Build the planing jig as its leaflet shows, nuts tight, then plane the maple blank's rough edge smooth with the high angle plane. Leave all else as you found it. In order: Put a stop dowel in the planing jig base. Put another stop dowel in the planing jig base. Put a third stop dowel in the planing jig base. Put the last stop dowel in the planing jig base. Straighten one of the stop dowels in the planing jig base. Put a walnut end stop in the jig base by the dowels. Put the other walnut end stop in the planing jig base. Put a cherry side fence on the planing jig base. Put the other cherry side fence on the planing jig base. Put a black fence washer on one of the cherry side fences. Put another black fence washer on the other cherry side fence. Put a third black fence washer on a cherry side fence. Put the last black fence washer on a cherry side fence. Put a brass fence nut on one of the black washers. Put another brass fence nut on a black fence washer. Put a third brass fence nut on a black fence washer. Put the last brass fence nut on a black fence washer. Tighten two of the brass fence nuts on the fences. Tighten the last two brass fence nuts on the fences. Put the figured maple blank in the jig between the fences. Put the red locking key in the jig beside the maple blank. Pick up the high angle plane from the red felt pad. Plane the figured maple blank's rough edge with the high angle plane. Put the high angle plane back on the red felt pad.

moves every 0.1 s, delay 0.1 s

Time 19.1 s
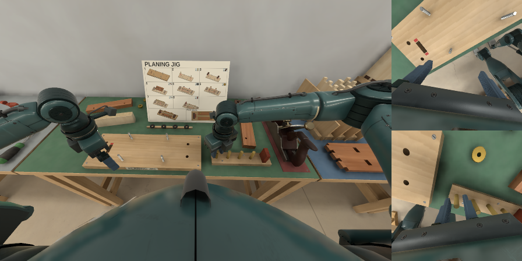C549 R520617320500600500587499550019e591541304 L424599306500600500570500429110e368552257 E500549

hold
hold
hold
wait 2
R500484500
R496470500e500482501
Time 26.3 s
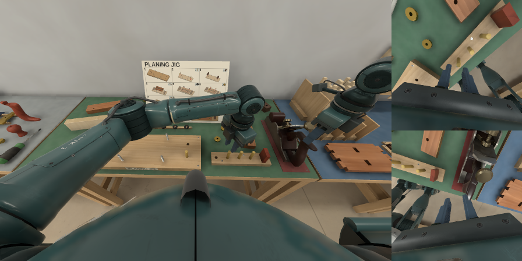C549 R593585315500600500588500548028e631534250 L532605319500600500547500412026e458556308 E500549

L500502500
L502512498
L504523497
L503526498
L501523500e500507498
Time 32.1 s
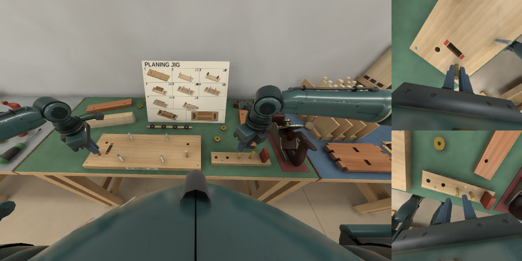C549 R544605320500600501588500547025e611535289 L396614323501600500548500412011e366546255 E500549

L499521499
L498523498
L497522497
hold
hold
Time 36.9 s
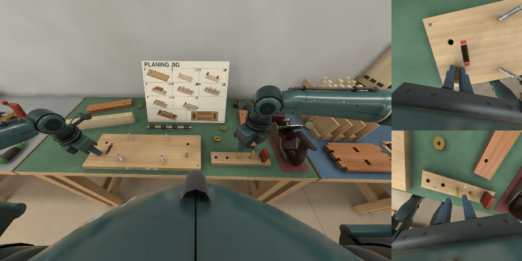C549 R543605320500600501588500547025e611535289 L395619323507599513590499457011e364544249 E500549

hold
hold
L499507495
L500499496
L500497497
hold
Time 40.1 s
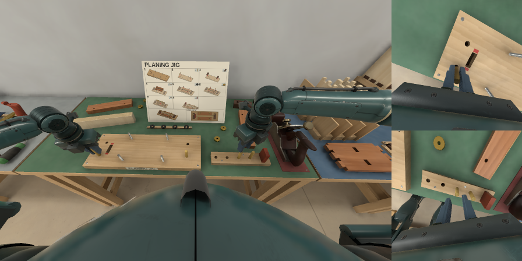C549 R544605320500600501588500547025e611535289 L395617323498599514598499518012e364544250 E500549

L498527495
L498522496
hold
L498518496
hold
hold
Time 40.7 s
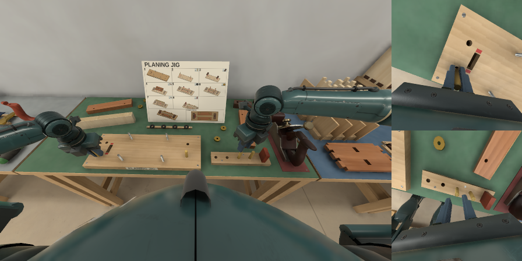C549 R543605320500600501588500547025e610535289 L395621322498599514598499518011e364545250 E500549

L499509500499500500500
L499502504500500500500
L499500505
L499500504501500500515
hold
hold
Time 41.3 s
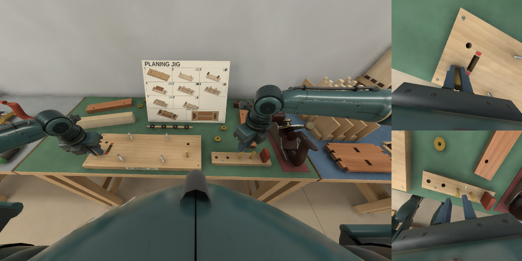C549 R544604319500600500588500547025e611535288 L396620323498599515598499518018e365545250 E500549

hold
L500498500
L500489499
L500480500
L500476500
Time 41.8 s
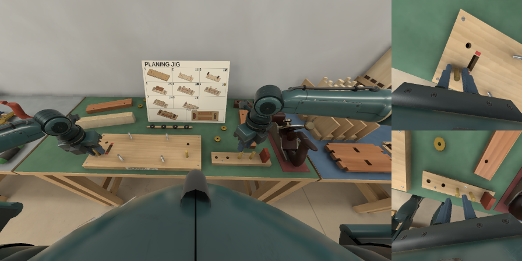C549 R544604319500600500588500547025e611535288 L395617323498599515598499518026e364543249 E500549

L501475500
L500475500
L500477500
L500487500
L500496500
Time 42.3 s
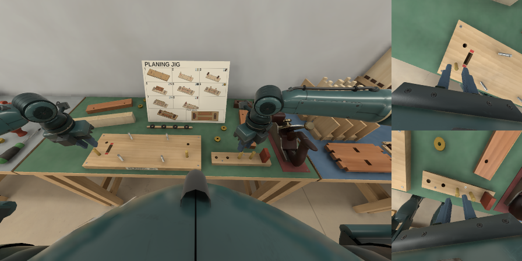C549 R544604319500600500588500547025e611535288 L396604323498599515598499518026e364541248 E500549

L500500500
L500500500500500500474
hold
hold
hold
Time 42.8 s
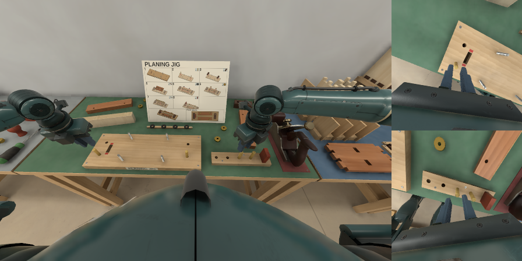C549 R544604319500600500588500547025e611535288 L396604323498599515598499518009e364541248 E500549

hold
hold
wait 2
L500504500
L500508500
L500511500
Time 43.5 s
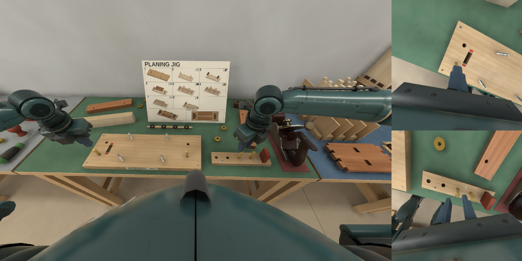C549 R544604319500600501588500547025e611535288 L396605323498599515598499518000e364541248 E500549

L500511500
L500510500
L500509500
L500509500
L500510500
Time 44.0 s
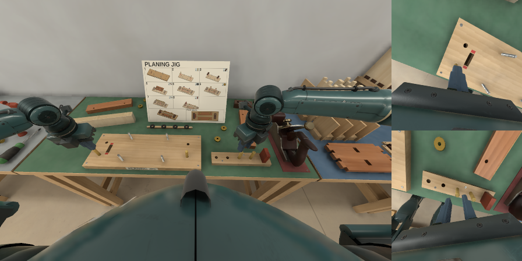C549 R544604319500600501588500547025e611535288 L395610323498599515598499518000e364542248 E500549

L500513499
L500516499
L500517499
hold
hold
L500506499
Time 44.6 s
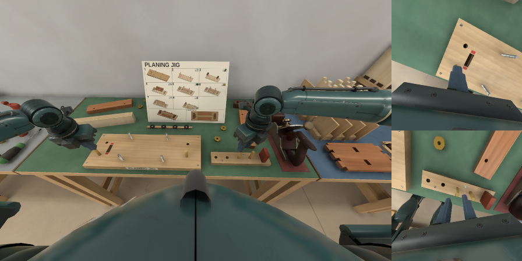C549 R544605320500600501588500547025e611535289 L395610324498599516598499518000e364543249 E500549

L500497499
L500495500
hold
hold
hold
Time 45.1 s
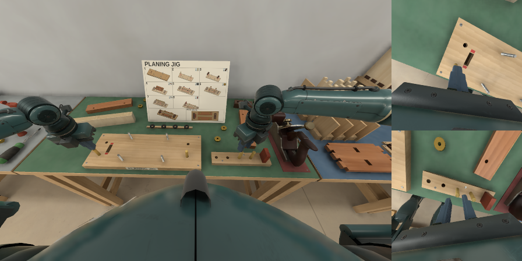C549 R544604319500600501588500547025e611535289 L396609323498599515598499518000e364542248 E500549

L500489500
L501478498499500500500
L508476490496500499500
L516480482492500499500
L519486479490500499500
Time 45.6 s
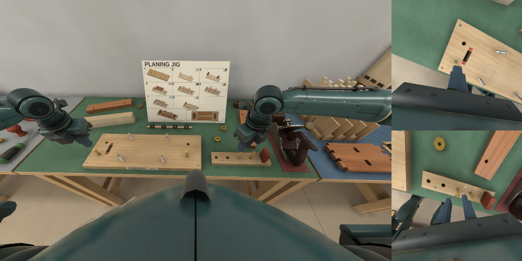C549 R544604319500600501588500547025e611535288 L398601320499599510598499518000e364541248 E500549

L517491482491500499500
L510496489
hold
hold
hold
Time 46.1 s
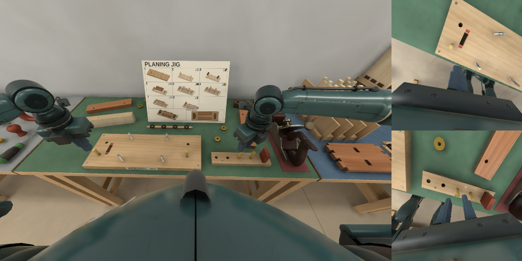C549 R544604319500600500588500547025e611535288 L404597314500600501598500518000e364541249 E500549

L500500500
R500502500
R501512501
R501522501
R501525500
R500522500e497505503
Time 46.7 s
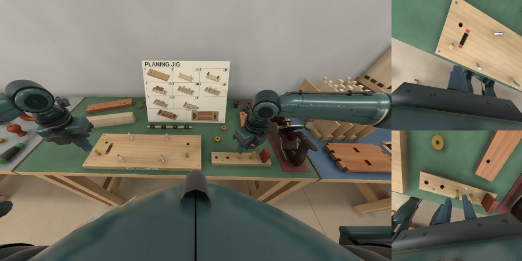C549 R544611319500600500588500547025e611539289 L404597314500600501598500518000e364541249 E500549

R500516501e497502503
R500509501e499503501
R500504500
hold
hold
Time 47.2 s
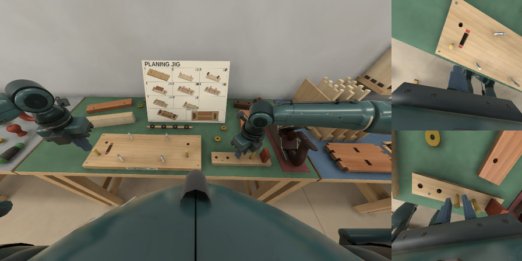C549 R544617320500600501588500547025e610540290 L404597314500600501598500518000e364541249 E500549

R500500500500500500475
hold
hold
hold
hold
hold
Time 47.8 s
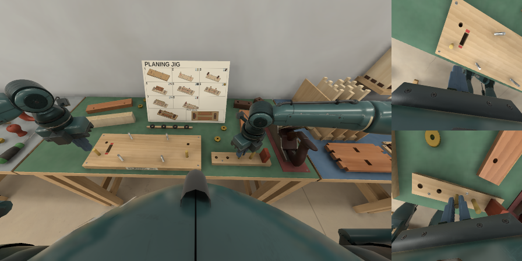C549 R544617320500600501588500547010e610540290 L404597314500600501598500518000e364541249 E500549

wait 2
R500486500
R498473500
R486474503
R473482509
R462493513
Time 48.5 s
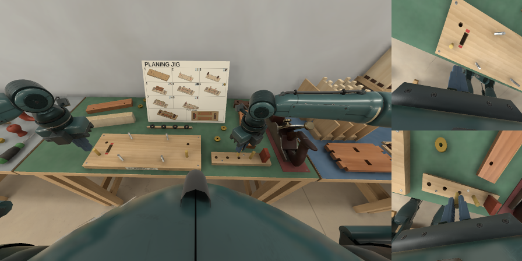C549 R538607322500600501588500547010e606536293 L404597314500600501598500518000e364541249 E500549

R456500514
R454503514e459501527
R454503514e457500524
R454503514 Le499497500
R453503514
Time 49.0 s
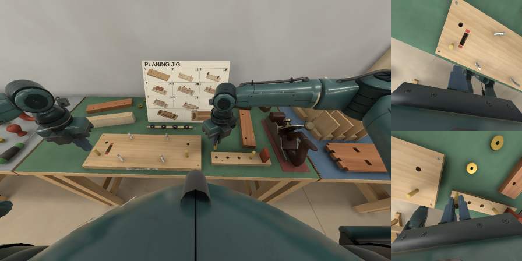C549 R513608329500600500588500547010e584537307 L404597313500600501598500518000e364540249 E500549

R453502515
R455503515
R460502513
R466502510
R481501506
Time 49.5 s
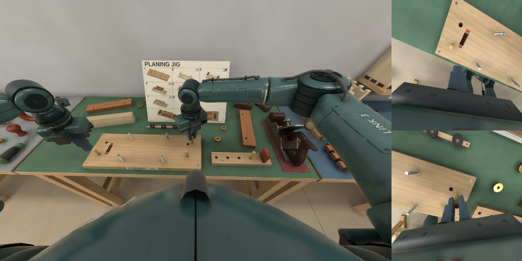C549 R491609336500600500588500547010e561540312 L404597314500600501598500518000e364540249 E500549

hold
R500500500
hold
R500501500
R501503500
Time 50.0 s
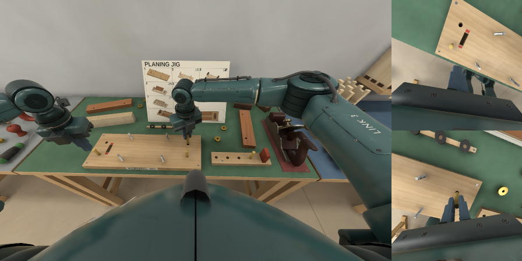C549 R489609337500600501588500547010e559541312 L404597314500600501598500518000e364540249 E500549

R501506499501500500500
R501509499
R500510500
R500510500
R501511500e498503500
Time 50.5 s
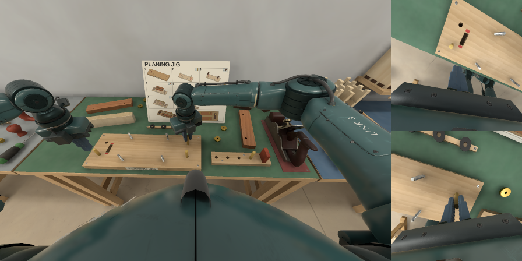C549 R489613337500600502588499547010e559543312 L404597314500600501598500518000e364540249 E500549

R501514500e498502500
R501515500e500506499
R501516499e500508499
R502516499
R502516499
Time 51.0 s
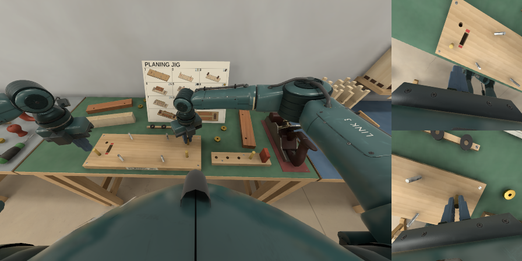C549 R489617337499600502588500547011e559544312 L404597314500600501598500518000e364540250 E500549

R503516498
R503520498
R503522498
R504523498
L500501502499500500500
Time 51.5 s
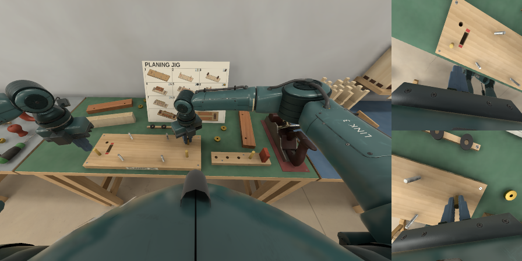C549 R489618337499600503588500547011e559545313 L404597314500600501598500518000e364540250 E500549

hold
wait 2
R503516498
R502510499
R501504499
R501499500
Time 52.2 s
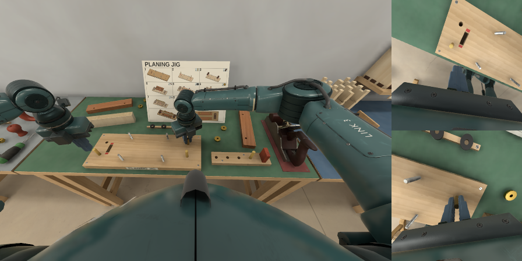C549 R489617337499600502588500547011e559544312 L404597314500600500598500518000e364540250 E500549

R501498500
hold
L500500500
hold
R501497500500500500517
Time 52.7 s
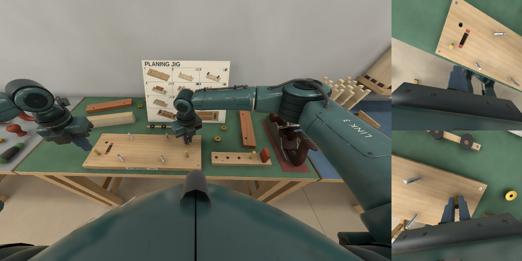C549 R489617336499600502588500547011e559545312 L404597314500600500598500518000e364540249 E500549

hold
hold
hold
hold
hold
R501484499
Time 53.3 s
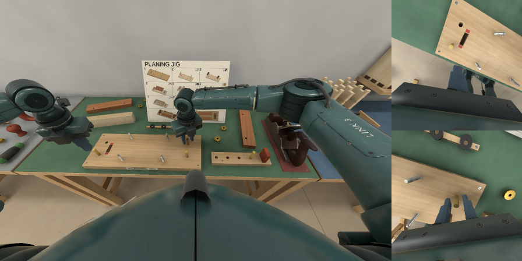C549 R489617337499600502588500547028e559544312 L404597314500600500598500518000e364540250 E500549

R506469498
R522467494e525478499
R540475489
R549484487499500500500
R553489486
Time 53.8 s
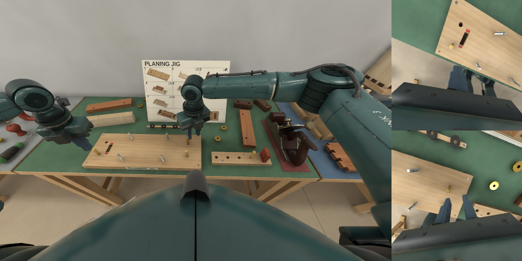C549 R501603333499600502588500547028e576535310 L404597314500600500598500518000e364540250 E500549

R554494486499500499500
R555498486e550496477
R555501486e548497473
R554503485e546498469
R554505485499500500500e544500465
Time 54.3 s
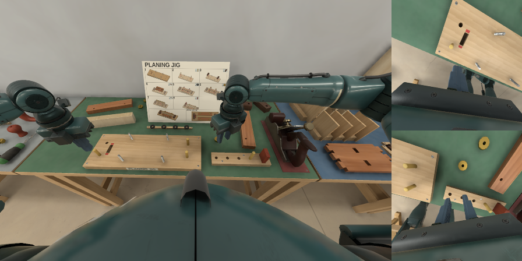C549 R531602326500600501588500547028e603535296 L404598314500600500598500518000e364541250 E500549

R552505487
R548507488
R539508490
R523505494
hold
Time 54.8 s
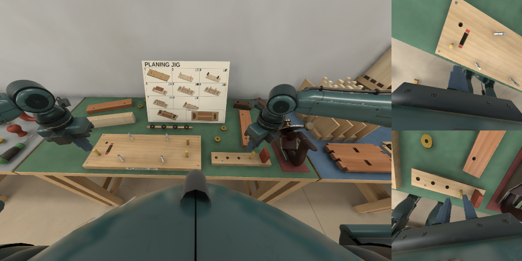C549 R556605319500600500588500547028e619536279 L404598314500600500598500518000e364540250 E500549

R500500500
hold
R500502500
R500512501
R500522501
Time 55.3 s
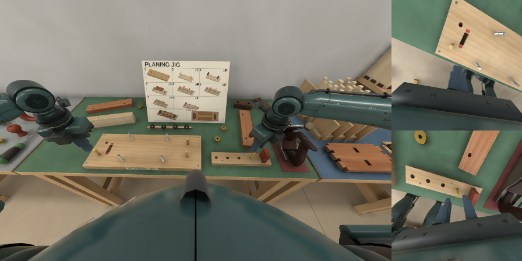C549 R556606319500600500588500547028e619537279 L404598314500600500598500518000e364540250 E500549

R500524501
R500522500
R500515500
R500509500
R500504500
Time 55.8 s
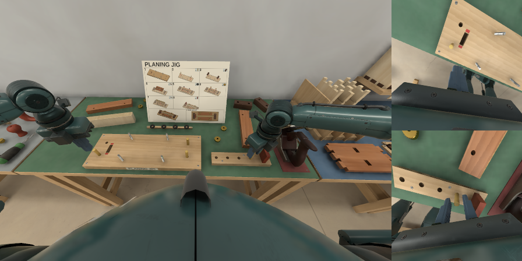C549 R556616319500600500588500547028e618541280 L404598314500600500598500518000e364540250 E500549

hold
R500500500
R500500500500500499472
hold
hold
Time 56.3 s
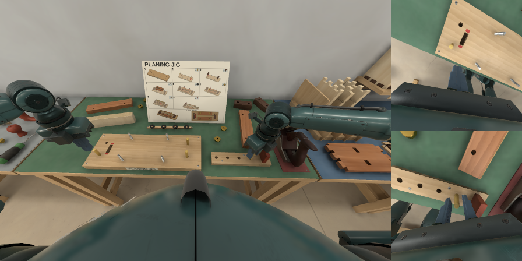C549 R556617319501600500588499547017e617541281 L404598314500600500598500518000e364540250 E500549

hold
hold
hold
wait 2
R500485500e503490498
R498471500
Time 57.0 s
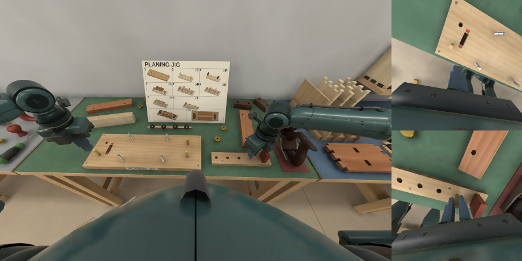C549 R556615319501600500588499547010e618539281 L404597314500600500598500518000e364540250 E500549

R485470503500503500500
R469477507500505500500
R458484510500507500500
R453489511500508500500
R452491511500509500500e462495533
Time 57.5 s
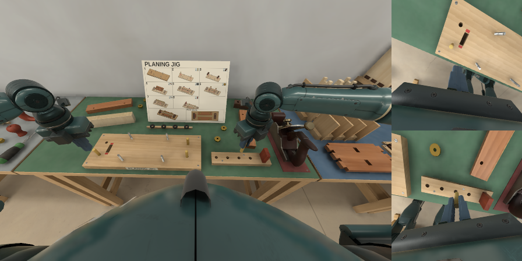C549 R539603323501600500593499538010e607535292 L404597314500600500598500518000e364540250 E500549

R451492511500509500500e459493531
R450491511500509501500
R450491511500508501500
R452493511500508500500
R451492511500508500500
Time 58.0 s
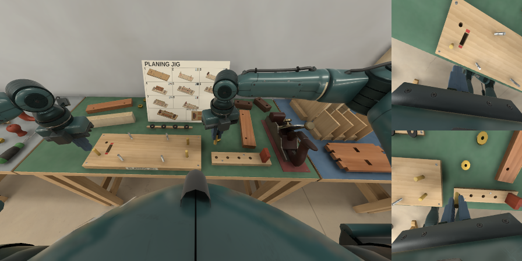C549 R512598329501600500598499522010e583533307 L404597314500600500598500518000e364540250 E500549

R450491511500509501500
R451491511500509501500e452496511
R450491512501508500500e451494507
R451492512501508500500e449496504
R456493510500508500500
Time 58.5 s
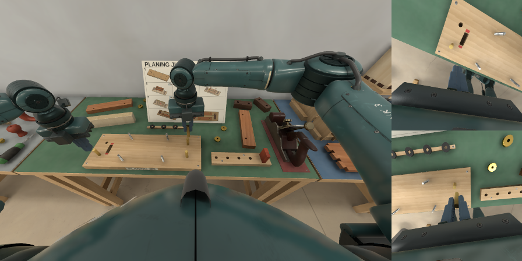C549 R485593335501600499600499506010e556531312 L404597314500600500598500518000e364540250 E500549

R464493508500506501500
R479497504501503501500
R493499502
hold
R501500501500500500500
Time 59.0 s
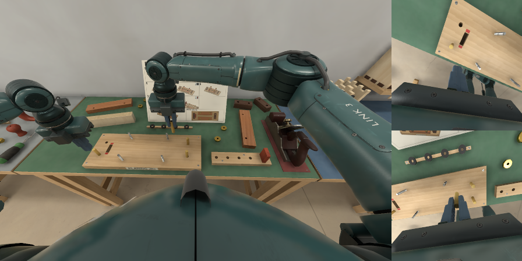C549 R475592337500600500600500500010e546531312 L404597314500600500598500518000e364540250 E500549

hold
B500500501
B503503508
B510507521
R499500500 B517512537
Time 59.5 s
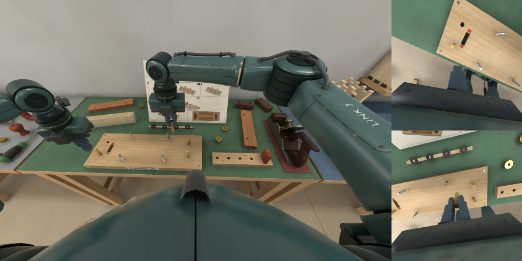C549 R475591338500600500600500500010e545532312 L403597314499600500598500518000e364540250 E500549

B523517550
B528521561
B531523568
B532524571
B532524572
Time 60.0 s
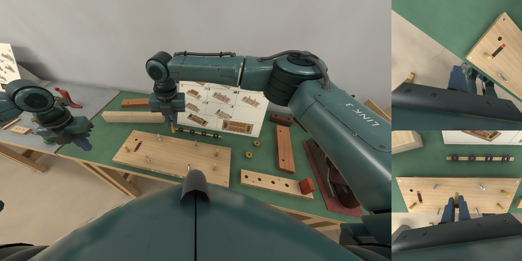C549 R475591337500600500600500500010e546531312 L404597314500600500598500518000e364540250 E500549

B530523567
B527521560
B522517549
B516512537
B510507523
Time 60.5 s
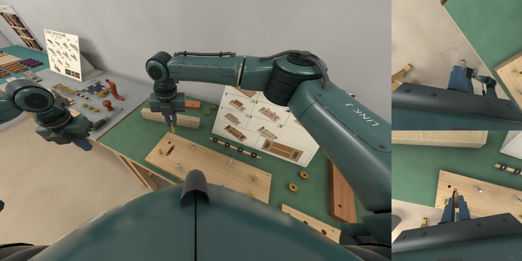C549 R475592337501600500600499500010e546531312 L404597314500600500598500518000e365540249 E500549

hold
hold
hold
R500500500
hold
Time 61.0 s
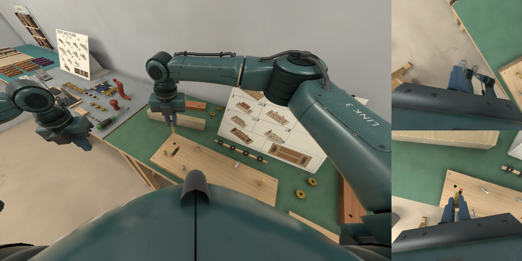C549 R475591337500600500600500500010e546531312 L404597314500600500598500518000e364540250 E500549

hold
hold
R499517500
R499534500
R499541501500499500500
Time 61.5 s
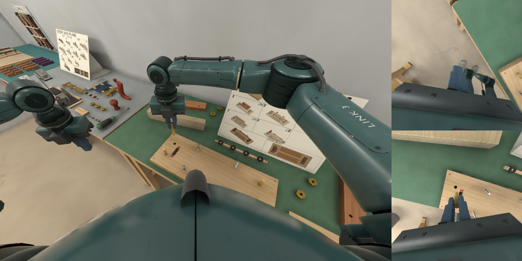C549 R475599337500600500600500500010e545535312 L404597314500600500598500518000e364540250 E500549

R499538501
R499523500
R499508500
hold
hold
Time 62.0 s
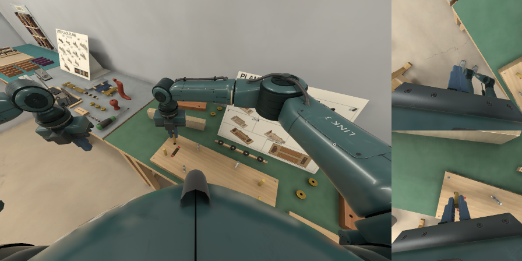C549 R475609338500600500600500501010e544542312 L404597314500600500598500518000e364540250 E500549

R499502498
R497506497
R498509497501500500500
R500510499
R500510500e497502500
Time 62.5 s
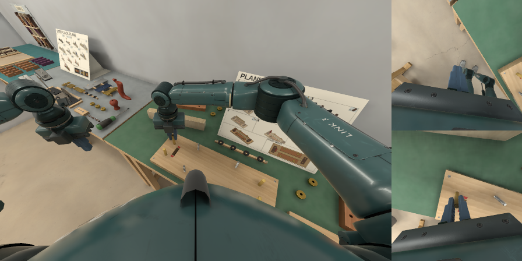C549 R474612337500600501600500501010e544543311 L404597314500600500598500518000e364540250 E500549

R500512500
R500516500
R501518500
R501520499
R501522499
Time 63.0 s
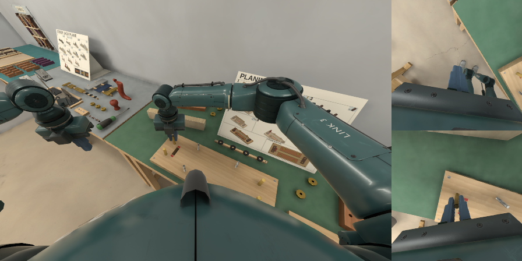C549 R474614337500600502600500501011e543544312 L404597314500600500598500518000e364540250 E500549

R502523498
R502523498
R502523498
R503522497
R503523497
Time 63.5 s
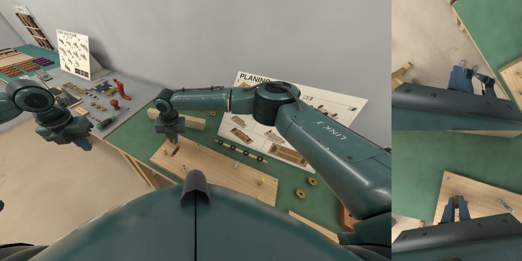C549 R474617338500600502600500501011e543546312 L404597314500600501598500518000e364540250 E500549

R503523497498500499500
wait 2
R503527497
R503530497
hold
R503521498
R503515498
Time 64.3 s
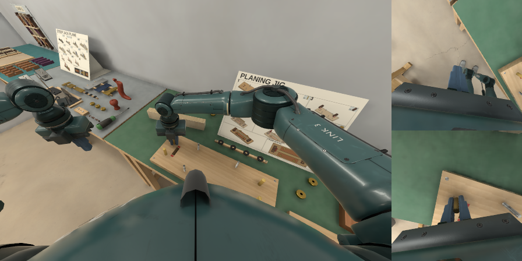C549 R474621337500600501600500502011e543548311 L404597314500600500598500518000e364540250 E500549

hold
hold
R501507500
R499501501500500500500
R499499501
R499499501500500500515
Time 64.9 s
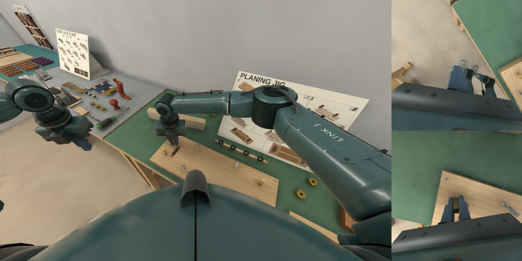C549 R474621336500600501600500502011e543548311 L404597314500600500598500518000e364540250 E500549

hold
hold
hold
R500499500
R500490500
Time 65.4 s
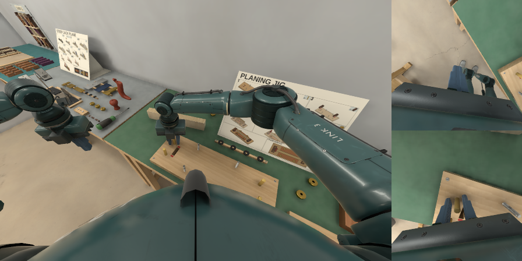C549 R474620337500600501600500502026e543547311 L404597314500600500598500518000e364540250 E500549

R500480500e502487502
R501475500e505483502
R501475499e504484502
R500475499500500500500
R500477500
